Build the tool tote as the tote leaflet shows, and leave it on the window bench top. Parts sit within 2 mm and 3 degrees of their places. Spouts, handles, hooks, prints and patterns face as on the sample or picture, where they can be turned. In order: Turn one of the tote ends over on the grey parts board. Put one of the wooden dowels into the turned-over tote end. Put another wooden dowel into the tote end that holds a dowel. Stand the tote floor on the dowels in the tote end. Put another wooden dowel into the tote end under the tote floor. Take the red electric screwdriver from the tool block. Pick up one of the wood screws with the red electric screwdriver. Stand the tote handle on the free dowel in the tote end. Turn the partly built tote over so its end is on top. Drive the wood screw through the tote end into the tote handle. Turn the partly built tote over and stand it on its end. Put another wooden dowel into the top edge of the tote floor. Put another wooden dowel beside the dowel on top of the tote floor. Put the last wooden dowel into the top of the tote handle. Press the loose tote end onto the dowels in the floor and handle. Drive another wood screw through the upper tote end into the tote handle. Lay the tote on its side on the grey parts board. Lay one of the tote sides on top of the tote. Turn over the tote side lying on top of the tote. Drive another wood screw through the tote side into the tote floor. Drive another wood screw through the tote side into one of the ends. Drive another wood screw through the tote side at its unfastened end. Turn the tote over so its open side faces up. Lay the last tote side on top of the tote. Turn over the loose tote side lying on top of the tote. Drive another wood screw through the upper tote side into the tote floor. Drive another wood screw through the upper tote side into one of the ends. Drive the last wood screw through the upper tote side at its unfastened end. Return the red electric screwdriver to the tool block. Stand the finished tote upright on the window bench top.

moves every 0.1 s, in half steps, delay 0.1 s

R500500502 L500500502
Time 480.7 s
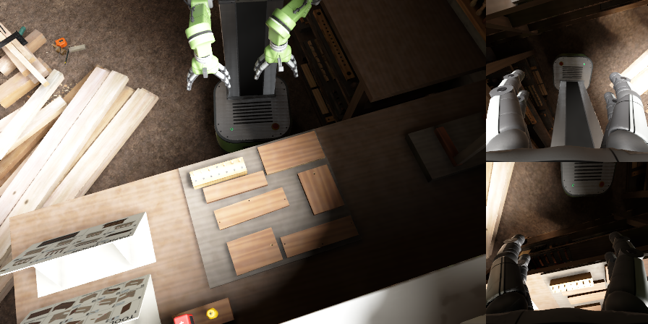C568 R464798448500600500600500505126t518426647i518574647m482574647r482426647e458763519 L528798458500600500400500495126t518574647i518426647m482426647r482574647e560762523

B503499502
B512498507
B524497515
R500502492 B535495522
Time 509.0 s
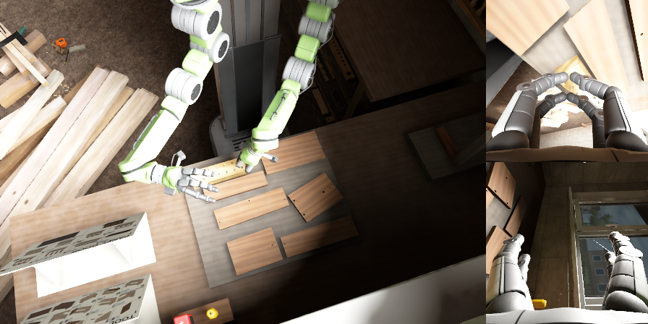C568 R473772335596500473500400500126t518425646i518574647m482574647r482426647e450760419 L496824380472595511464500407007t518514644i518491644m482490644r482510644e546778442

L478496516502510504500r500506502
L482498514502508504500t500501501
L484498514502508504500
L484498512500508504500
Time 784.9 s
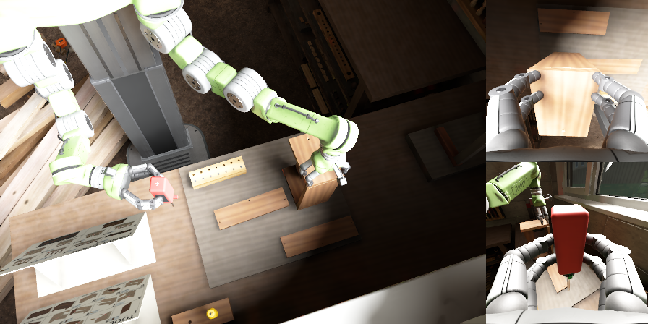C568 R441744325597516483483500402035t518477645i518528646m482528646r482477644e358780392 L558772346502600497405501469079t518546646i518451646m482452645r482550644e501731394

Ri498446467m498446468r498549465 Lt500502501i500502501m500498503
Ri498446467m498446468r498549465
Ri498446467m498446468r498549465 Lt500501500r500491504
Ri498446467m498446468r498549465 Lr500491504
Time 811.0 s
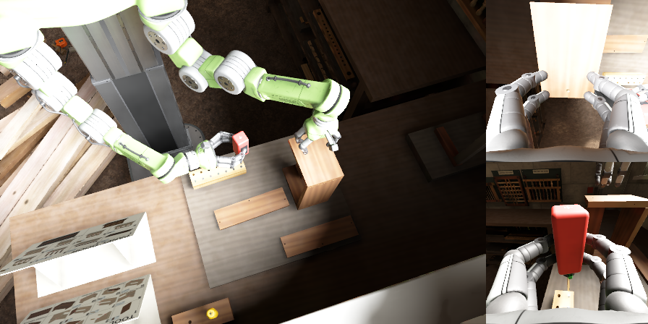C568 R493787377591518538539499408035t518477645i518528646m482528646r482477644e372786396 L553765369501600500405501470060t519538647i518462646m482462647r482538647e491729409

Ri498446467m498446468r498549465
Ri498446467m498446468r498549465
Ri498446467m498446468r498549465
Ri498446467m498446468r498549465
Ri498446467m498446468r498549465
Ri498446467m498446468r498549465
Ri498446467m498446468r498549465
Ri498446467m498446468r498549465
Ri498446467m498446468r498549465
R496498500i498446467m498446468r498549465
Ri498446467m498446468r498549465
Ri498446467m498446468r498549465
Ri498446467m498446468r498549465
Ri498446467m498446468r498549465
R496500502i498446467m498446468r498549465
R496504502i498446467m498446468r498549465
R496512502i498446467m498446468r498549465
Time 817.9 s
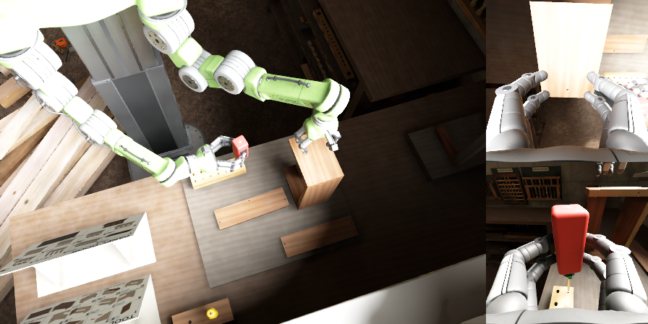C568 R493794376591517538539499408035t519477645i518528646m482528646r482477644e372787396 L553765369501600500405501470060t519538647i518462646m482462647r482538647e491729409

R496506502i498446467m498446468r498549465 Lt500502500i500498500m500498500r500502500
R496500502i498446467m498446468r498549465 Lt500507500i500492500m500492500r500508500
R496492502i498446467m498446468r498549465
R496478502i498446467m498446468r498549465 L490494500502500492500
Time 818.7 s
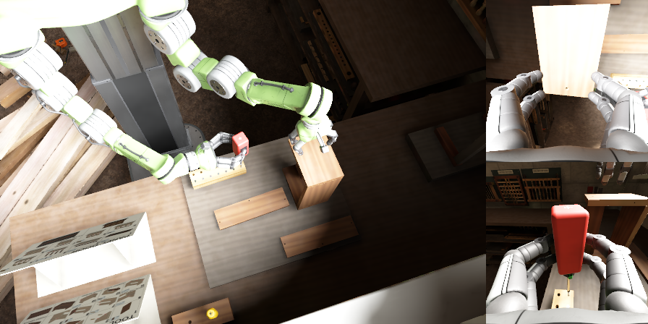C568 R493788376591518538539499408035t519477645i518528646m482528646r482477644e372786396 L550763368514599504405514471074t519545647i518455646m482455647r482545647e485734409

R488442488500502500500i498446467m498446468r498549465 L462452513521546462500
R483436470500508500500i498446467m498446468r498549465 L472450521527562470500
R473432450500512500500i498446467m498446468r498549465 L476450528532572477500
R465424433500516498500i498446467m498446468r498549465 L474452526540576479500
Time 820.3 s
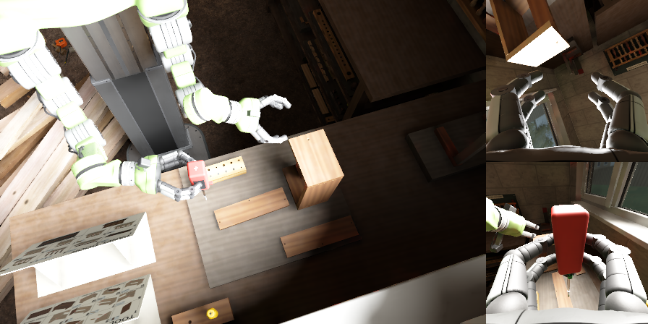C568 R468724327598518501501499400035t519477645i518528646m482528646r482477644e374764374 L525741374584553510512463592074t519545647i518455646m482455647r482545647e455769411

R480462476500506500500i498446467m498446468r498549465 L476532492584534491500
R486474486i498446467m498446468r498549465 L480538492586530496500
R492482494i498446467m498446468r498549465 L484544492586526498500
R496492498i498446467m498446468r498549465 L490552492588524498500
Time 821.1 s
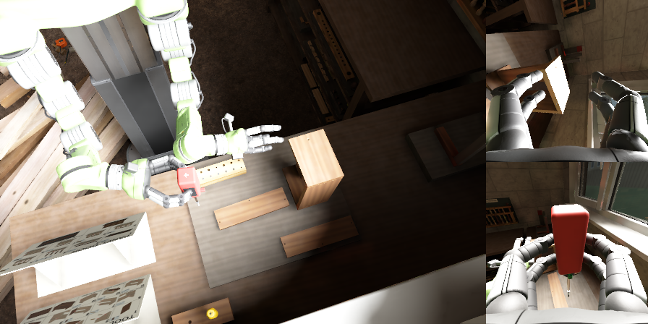C568 R464715319598518496496500400035t519477645i518528646m482528646r482477644e374758369 L519761369594524524530408475074t519545647i518455646m482455647r482545647e447779422

Ri498446467m498446468r498549465 L514580494590512506500
Ri498446467m498446468r498549465 L520588496590510506500
Ri498446467m498446468r498549465 L524592498590506508500
Ri498446467m498446468r498549465 L530594501584504507500
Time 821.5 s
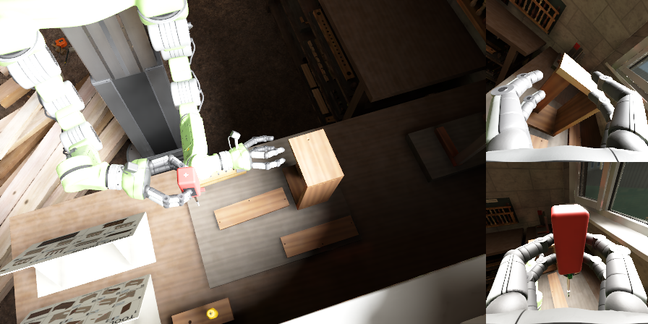C568 R464715319598518496496500400035t519477645i518528646m482528646r482477644e374758369 L522776368595512528529438427074t519545647i518455646m482455647r482545647e447782425

Ri498446467m498446468r498549465 L532594503574502507500
Ri498446467m498446468r498549465 L532584505556502507500
Ri498446467m498446468r498549465 L528572504538502507500
Ri498446467m498446468r498549465 L524558504522500504500
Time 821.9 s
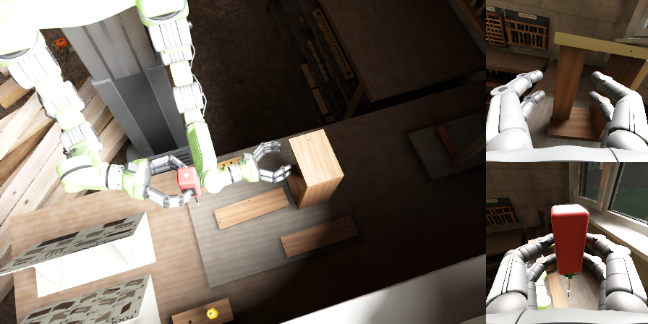C568 R464715319598518496496500400035t519477645i518528646m482528646r482477644e374758369 L530797368595500530530490405074t519545647i518455646m482455647r482545647e449784423

Ri498446467m498446468r498549465 L518546504512500502500
Ri498446467m498446468r498549465 L516536504506502502500
Ri498446467m498446468r498549465 L514532504
Ri498446467m498446468r498549465 L510522502502500502500
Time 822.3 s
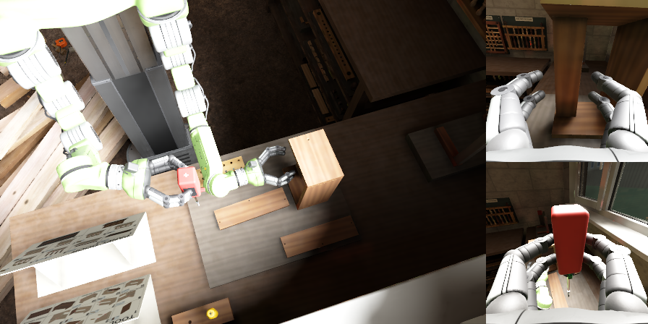C568 R464715319598518496496500400035t519477645i518528646m482528646r482477644e374758369 L535807369596499530530499404074t519545647i518455646m482455647r482545647e450786421

Ri498446467m498446468r498549465 L506516502
Ri498446467m498446468r498549465 L502506502
Ri498446467m498446468r498549465
Ri498446467m498446468r498549465
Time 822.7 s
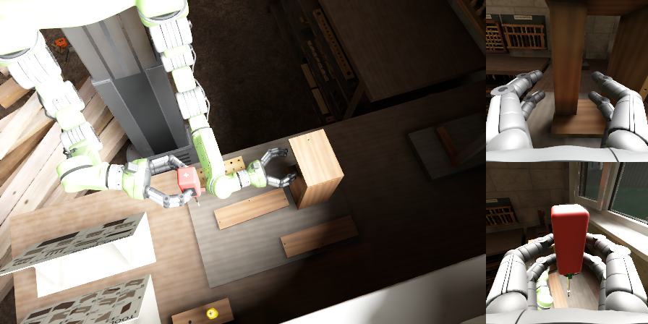C568 R464715319598518496496500400035t519477645i518528646m482528646r482477644e374758369 L536810369595499530530500405074t519545647i518455646m482455647r482545647e451786419

Ri498446467m498446468r498549465
Ri498446467m498446468r498549465
Ri498446467m498446468r498549465
Ri498446467m498446468r498549465
Ri498446467m498446468r498549465
Ri498446467m498446468r498549465
Ri498446467m498446468r498549465
Ri498446467m498446468r498549465 L500498502
Ri498446467m498446468r498549465 L506498504
Ri498446467m498446468r498549465 L514498506
Ri498446467m498446468r498549465 L528500512
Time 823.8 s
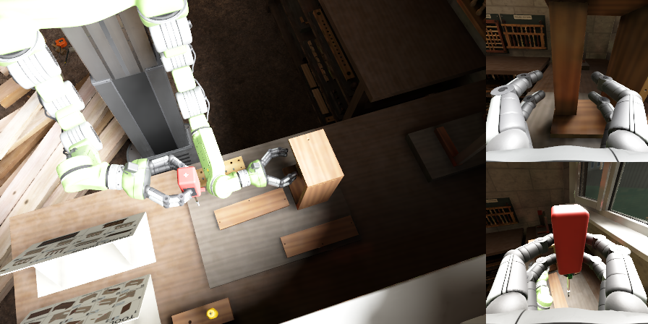C568 R464715319598518496496500400035t519477645i518528646m482528646r482477644e374758369 L537810369595500530530500405074t519545647i518455646m482455647r482545647e451786419

Ri498446467m498446468r498549465 L538500517
Ri498446467m498446468r498549465 L540498517
Ri498446467m498446468r498549465 L538498515
Ri498446467m498446468r498549465 L530498511
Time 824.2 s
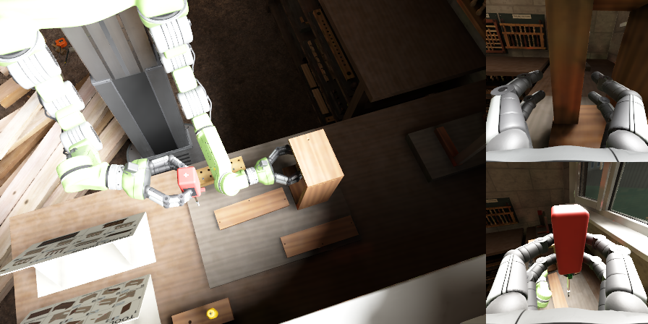C568 R464715319598518496496500400035t519477645i518528646m482528646r482477644e374758369 L544810371595500530530500405074t519545647i518455646m482455647r482545647e453786419

Ri498446467m498446468r498549465 L518498508
Ri498446467m498446468r498549465 L506498504
Ri498446467m498446468r498549465
Ri498446467m498446468r498549465
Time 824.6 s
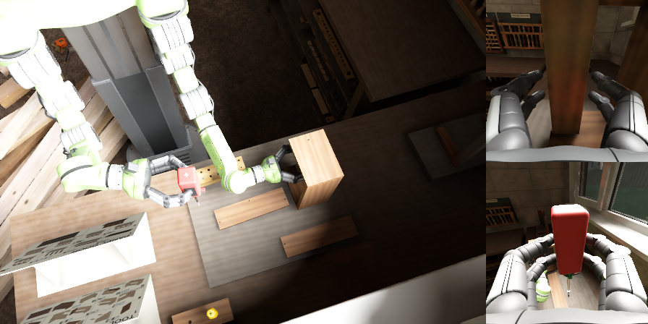C568 R464715319598518496496500400035t519477645i518528646m482528646r482477644e374758369 L549810373595500530530500405074t519545647i518455646m482455647r482545647e455786419

Ri498446467m498446468r498549465
R498496504i498446467m498446468r498549465 Lt500498500i500502500m500502500r500498500
R510496512i498446467m498446468r498549465 Lt500495500i500505500m500505500r500495500
R526494520498496498500i498446467m498446468r498549465
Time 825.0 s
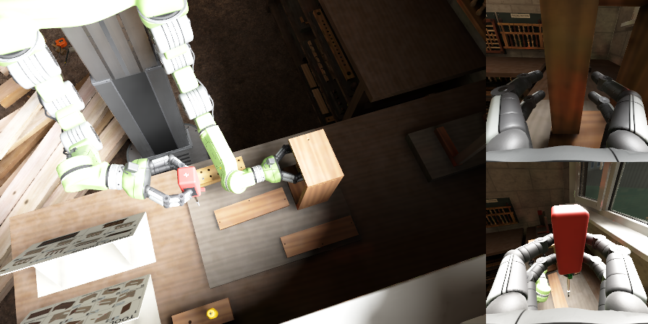C568 R465715319598518496496500400035t519477645i518528646m482528646r482477644e374758369 L549810373595500530530500405073t519544647i518455646m482455647r482545647e455786419

R549492537498492498500i498446467m498446468r498549465 Lt500495500i500505500m500505500r500495500
R571490553500490500500i498446467m498446468r498549465 Lt500495500i500505500m500505500r500495500
R587492564500488500500i498446467m498446468r498549465 Lt500495500i500505500m500505500r500495500
R593492566500486500500i498446467m498446468r498549465 Lt500495500i500505500m500505500r500495500
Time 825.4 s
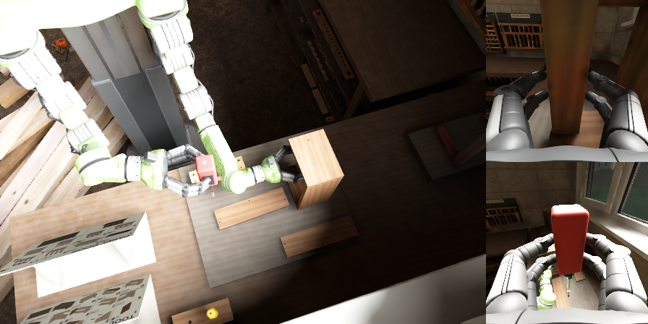C568 R475714326598517501501499400035t519477645i518528646m482528646r482477644e380757371 L549810373595500530530500405062t519538647i518460646m482461647r482540647e455786419

R595496566500486500500i498446467m498446468r498549465 Lt500499500i500505500m500505500r500495500
R595498566500486498500i498446467m498446468r498549465 Lt500499499i500501500m500501500r500499500
R595502566500486498500i498446467m498446468r498549465 Lt500484496i500522495m500522495r500479495
R593504566500486498500i498446467m498446468r498549465 Lt500468489i500543484m500543484r500457484
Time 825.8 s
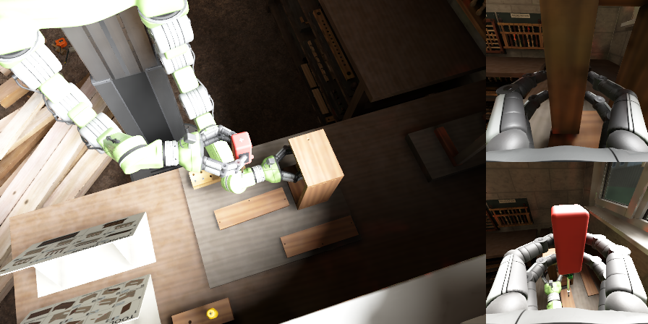C568 R498714341598517513513500401035t519477645i518528646m482528646r482477644e391753373 L549810373595500530530500405058t519537647i518463647m482463647r482537647e455786419

R591506566498486500500i498446467m498446468r498549465 Lt500457481i500557470m500557469r500443469
R591510566498486500500i498446467m498446468r498549465 Lm500556470r500444470
R591512566500486498500i498446467m498446468r498549465
R591516566500486498500i498446467m498446468r498549465 Lt500459482
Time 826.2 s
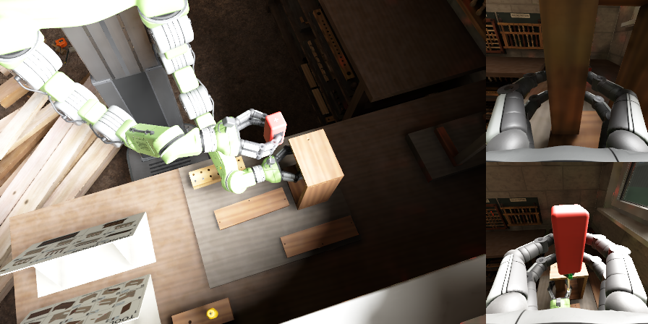C568 R519716355596518523523499403035t519477645i518528646m482528646r482477644e402747376 L549810373595500530530500405053t519534646i518465646m482465646r482534646e455786419

R587518566500486498500i498446467m498446468r498549465
R581520565500488498500i498446467m498446468r498549465
R571522559500488500500i498446467m498446468r498549465
R557520549500490500500i498446467m498446468r498549465
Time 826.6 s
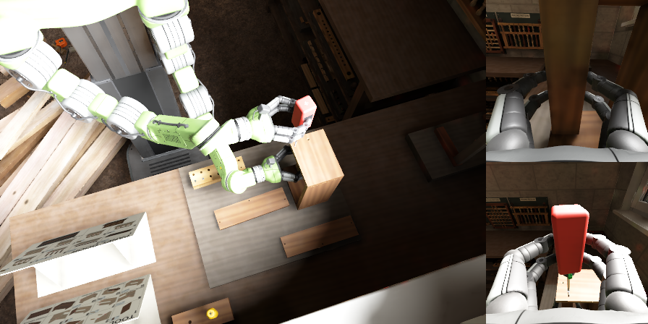C568 R538721369593517532533499406035t519477645i518528646m482528646r482477644e414741379 L549810373595500530530500405053t519534646i518465646m482465646r482534646e455786419

R541514537500492498500i498446467m498446468r498549465
R527510528i498446467m498446468r498549465
R516504518498498500500i498446467m498446468r498549465
R508502512498498500500i498446467m498446468r498549465
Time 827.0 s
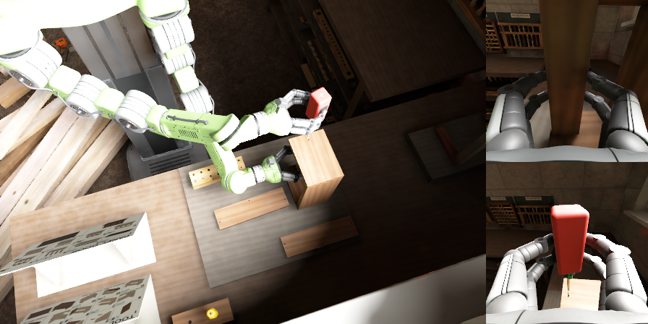C568 R547725376591517537538499407035t519477645i518528646m482528646r482477644e420736381 L549810373595500530530500405053t519534646i518465646m482465646r482534646e455786419

R502500508i498446467m498446468r498549465
Ri498446467m498446468r498549465
Ri498446467m498446468r498549465
Ri498446467m498446468r498549465
Ri498446467m498446468r498549465
Ri498446467m498446468r498549465
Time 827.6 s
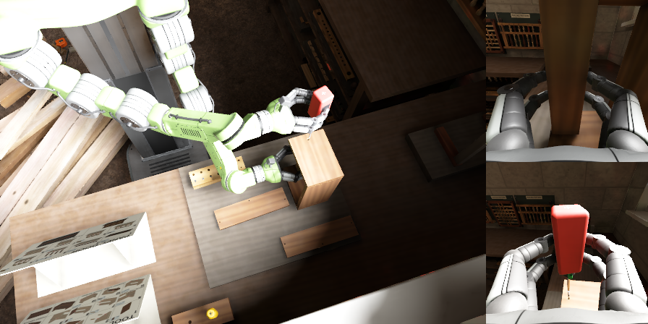C568 R548725377591517538539499408035t519477645i518528646m482528646r482477644e422734382 L549810373595500530530500405053t519534646i518465646m482465646r482534646e455786419

Ri498446467m498446468r498549465
Ri498446467m498446468r498549465
Ri498446467m498446468r498549465
Ri498446467m498446468r498549465
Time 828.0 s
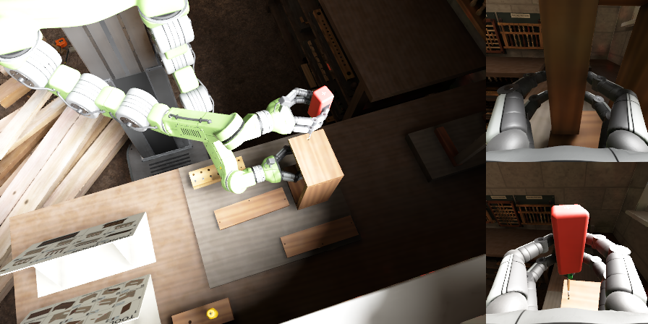C568 R548725377591517538539499408035t519477645i518528646m482528646r482477644e422734382 L549810373595500530530500405053t519534646i518465646m482465646r482534646e455786419

Ri498446467m498446468r498549465
Ri498446467m498446468r498549465
Ri498446467m498446468r498549465
Ri498446467m498446468r498549465
Ri498446467m498446468r498549465
R494496502i498446467m498446468r498549465
Ri498446467m498446468r498549465
Ri498446467m498446468r498549465
Ri498446467m498446468r498549465
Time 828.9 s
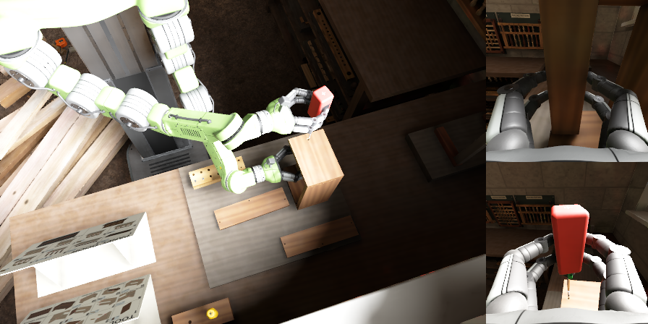C568 R548725377591517538539499408035t519477645i518528646m482528646r482477644e422734382 L549810373595500530530500405053t519534646i518465646m482465646r482534646e455786419

Ri498446467m498446468r498549465
Ri498446467m498446468r498549465
R494496504i498446467m498446468r498549465
R494498504i498446467m498446468r498549465
R492502504i498446467m498446468r498549465
R492504504i498446467m498446468r498549465
R494504502i498446467m498446468r498549465
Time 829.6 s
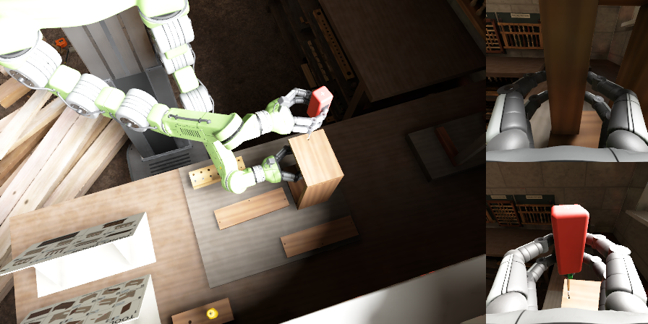C568 R548726377591517538539499408035t519477645i518528646m482528646r482477644e421735382 L549810373595500530530500405053t519534646i518465646m482465646r482534646e455786419

R494504502i498446467m498446468r498549465
R494508502i498446467m498446468r498549465
R494508502i498446467m498446468r498549465
R496504502i498446467m498446468r498549465
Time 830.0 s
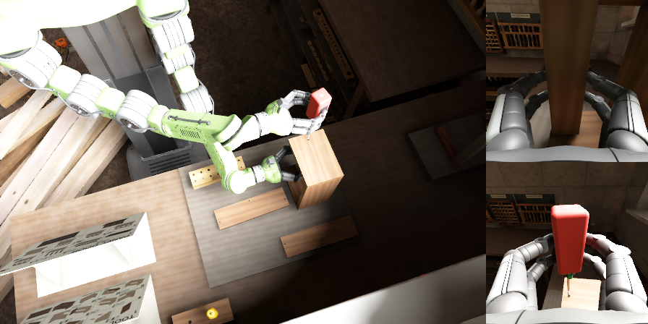C568 R547728377591517538539499408035t519477645i518528646m482528646r482477644e421737382 L549810373595500530530500405053t519534646i518465646m482465646r482534646e455786419

Ri498446467m498446468r498549465
Ri498446467m498446468r498549465
Ri498446467m498446468r498549465
Ri498446467m498446468r498549465
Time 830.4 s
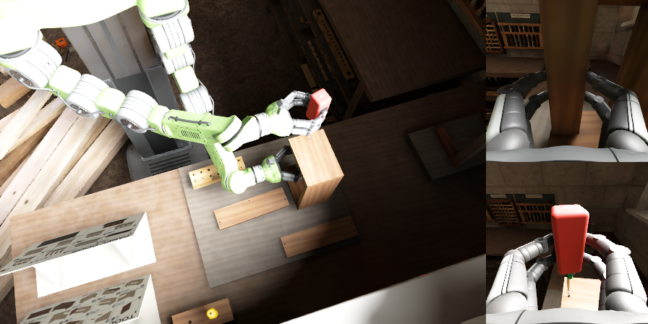C568 R548729377591517538539499408035t519477645i518528646m482528646r482477644e421737382 L549810373595500530530500405053t519534646i518465646m482465646r482534646e455786419

Ri498446467m498446468r498549465
Ri498446467m498446468r498549465
Ri498446467m498446468r498549465 Lt500460483i500556470m500556470
Ri498446467m498446468r498549465
Ri498446467m498446468r498549465
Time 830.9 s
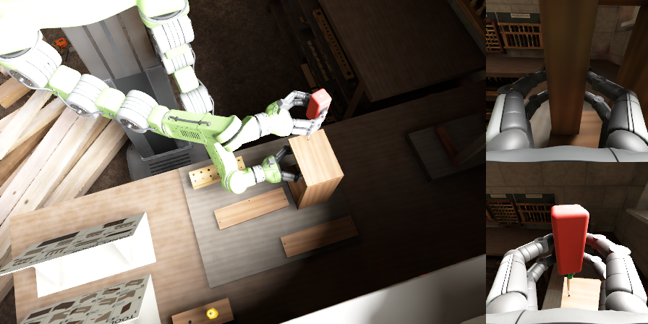C568 R548729377591517538539499408035t519477645i518528646m482528646r482477644e421737382 L549810373595500530530500405053t519534646i518465646m482465646r482534646e455786419

Ri498446467m498446468r498549465
Ri498446467m498446468r498549465
R496498504i498446467m498446468r498549465
R496500504i498446467m498446468r498549465
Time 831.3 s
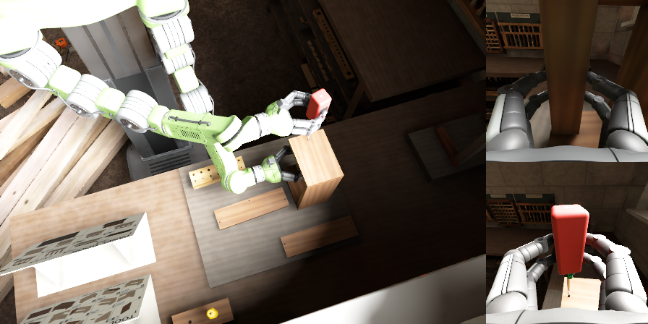C568 R548729377591517538539499408035t519477645i518528646m482528646r482477644e421737382 L549810373595500530530500405053t519534646i518465646m482465646r482534646e455786419

R494502502i498446467m498446468r498549465
R494504502i498446467m498446468r498549465
R496506502i498446467m498446468r498549465
R496508502i498446467m498446468r498549465
